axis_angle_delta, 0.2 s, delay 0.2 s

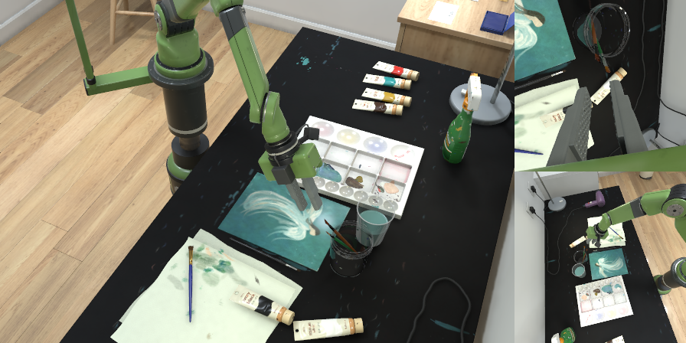R 547 134 187, 41 29 -86, 59 64 49, 24. Camera 1172 -201 1052, -64 22 -73, 33 94 0

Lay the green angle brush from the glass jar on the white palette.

position: 2.1 1.9 -2.4; rotation: -0.55 -0.35 0.76 11.9
